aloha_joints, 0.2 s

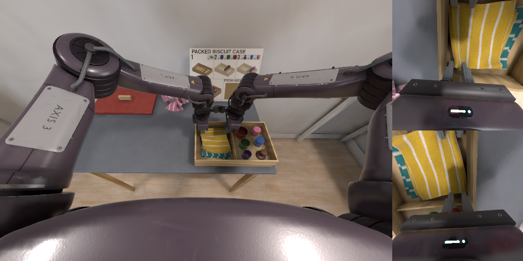R joints 104 32 -127 95 -55 9 62, 515 -161 59, 6 8 -100, 100 0 6, 19. L joints 102 -1 -125 78 -52 16 82, 514 -37 58, 5 -7 -100, -100 0 -5, 19. Torso joints 725. Base. Head 0 56. Camera 128 -1 623, 55 0 -83, 0 -100 0
[1.789, -0.010, -2.190, 1.369, -0.915, 0.286, 1.431, 0.18, 1.823, 0.566, -2.214, 1.661, -0.953, 0.150, 1.086, 0.18, 0.725, 0.000, 0.000, 0.000, 0.001, 0.978]

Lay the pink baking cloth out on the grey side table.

[1.795, -0.011, -2.185, 1.363, -0.924, 0.305, 1.426, 0.18, 1.830, 0.567, -2.209, 1.661, -0.965, 0.166, 1.086, 0.18, 0.725, 0.000, 0.000, 0.000, 0.000, 0.978]
